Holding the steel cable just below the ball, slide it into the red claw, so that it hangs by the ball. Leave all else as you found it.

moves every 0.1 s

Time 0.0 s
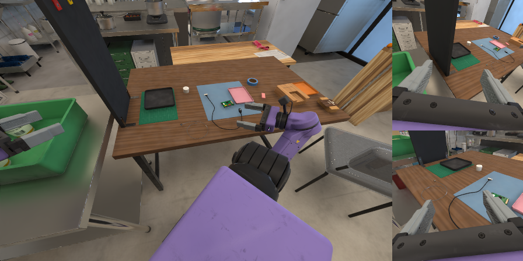C551 R548600356417526550547483587094e550642284 L396568317543528586589502455094e393533191 E450551

hold
E510490
E534468
E562442
E578426
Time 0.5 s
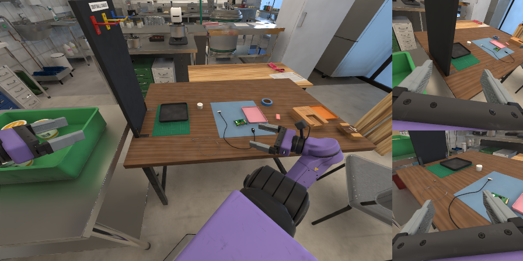C546 R560607348423526558556483581094e555649276 L406575325552528581584502446094e390540200 E459543

E573431
E549454
hold
hold
hold
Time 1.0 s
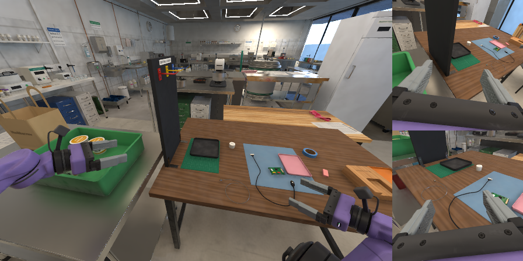C531 R589609325440526576575483564094e566651257 L434577343571528565567502426094e386542226 E471532

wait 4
R500498502500499499500
R499495506501497498500
R496490513501494495500e520495504
R493484521502491493500e531492505
R487479529502488490500e542487507
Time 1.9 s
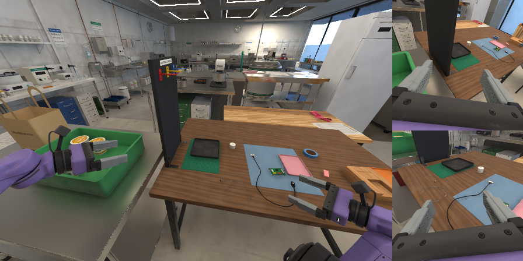C531 R588606328438528573570479568094e571650258 L434577343571528565567502426094e386542226 E471532

R481477535502485488500e550481511
R471478539500482487500e555474515
R462481542498479486500e559467518
R452487542495478486500e559460522
R444496540493477486500e557453524
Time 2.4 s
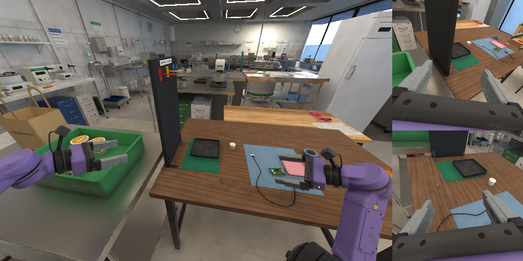C531 R576598344427541555546470584094e594639264 L434577343571528565567502426094e386542226 E471532

R438508536489478486500e551449527
R436520530486479487500e544446529
R439531523484482487500e536446530
R444538515483485488500e528448529
R452542509484488489500e521452528
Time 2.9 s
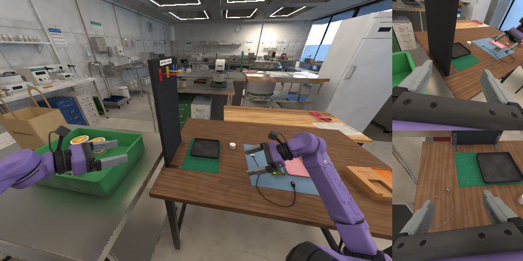C531 R552606356426563522514482597094e612617276 L434577343571528565567502426094e386542226 E471532

R461542504485491490500e514458525
R470539501487494491500e509465522
R479532499490496493500e505473517
R487523498493498495500
hold
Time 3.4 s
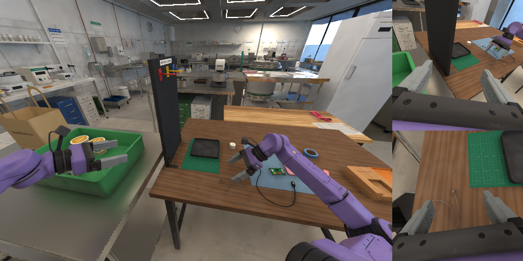C531 R539620357433574503503499600094e616603285 L434577343571528565567502426094e386542226 E471532

hold
hold
hold
R498504500500499500460
R497509499500499500460e502495499
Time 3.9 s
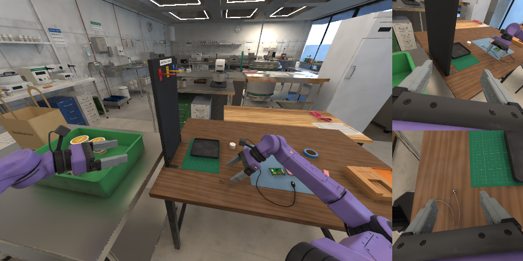C531 R539622356433574502503500600067e616602285 L434577343571528565567502426094e386542226 E471532

R496517499500498500460e503491500
R495522498500497500461e503489500
R496521499500497500500e502490502
R497517499500497500500e502492501
R499511499e501495501
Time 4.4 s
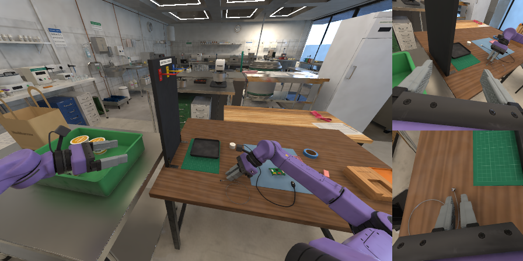C531 R537630356433575499499500600015e617599285 L434577343571528565567502426094e386542226 E471532

hold
hold
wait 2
R500501500
R500503500
R500505500
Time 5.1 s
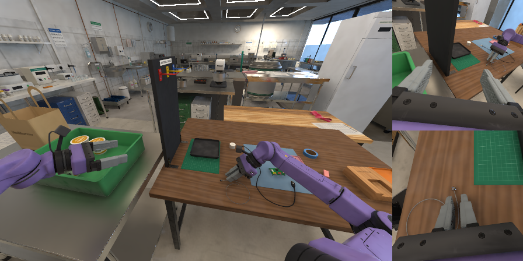C531 R537631356433575499498500600015e617598285 L434577343571528565567502426094e386542226 E471532

R500505500
R500504500
R500504500
R500504500
R500504500
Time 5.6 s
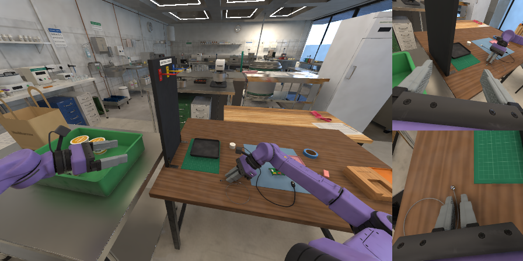C531 R537633356433574499498500600015e617599285 L434577343571528565567502426094e386542226 E471532

R500500500
hold
hold
hold
hold
hold
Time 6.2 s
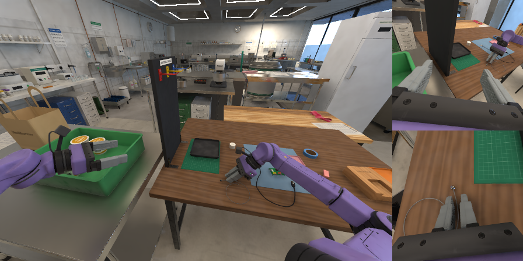C531 R537632356433575499499500600015e617599285 L434577343571528565567502426094e386542226 E471532

R500500500500500500485
hold
R500501500
hold
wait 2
R500497500
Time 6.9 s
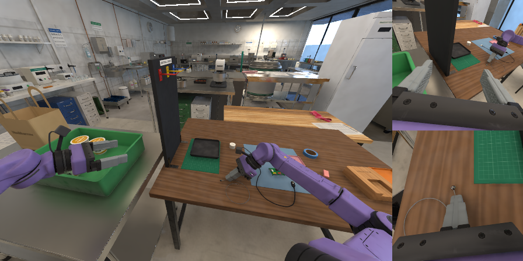C531 R537633356433574499498500600000e617599285 L434577343571528565567502426094e386542226 E471532

R499492500
R498483501502502502500
R496473503505505506500
R490457509511512515500
R484443516516519524500
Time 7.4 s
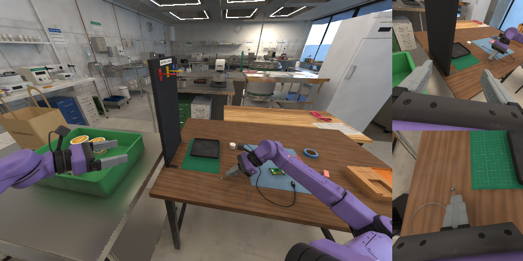C531 R536625357429570506504495600000e617602283 L434577343571528565567502426094e386542226 E471532

R478434522517524532500e489545475
R474431525517525538500e482548480
R469428527515523541500e477546491
R466426527513521542500e472543503
R466429524510516538500e473532515
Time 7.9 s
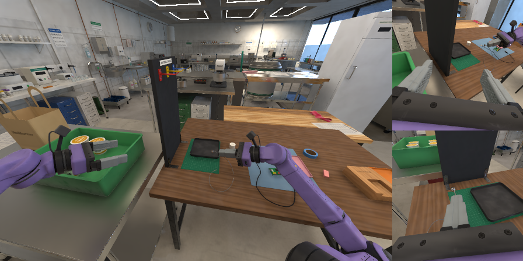C531 R525597367413524544541485590000e611619277 L434577343571528565567502426094e386542226 E471532

R468436521508511532500e480517522
R470441519508508527500e504479527
R468441519508507524500e524435534
R466441519509506522500e528406540
R465441518510506521500e517397543
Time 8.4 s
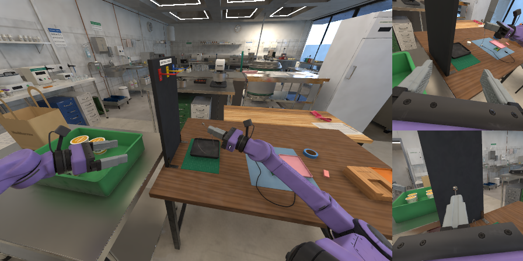C531 R512571375417485554556495583000e613607289 L434577343571528565567502426094e386542226 E471532

R466445517510505520500e501405543
R467446514511504520500e485414542
R467444510513503522500e473429543
R470443508514503523500e466441540
R473448505513502522500e464457536
